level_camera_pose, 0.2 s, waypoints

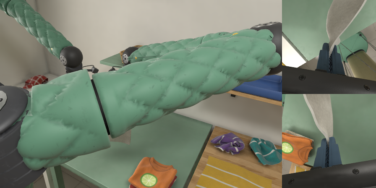R -44 471 826, -9 100 0, -9 0 100, 3. L -253 471 810, 9 100 1, 25 -2 -97, 3. Base. Camera 1558, 1 46 89, 100 -3 0
R489618456491600500491500600003 L437618452509600501525498403003 B500500500

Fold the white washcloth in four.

R489618456491600499491500600000 L437618452509600501525498403000
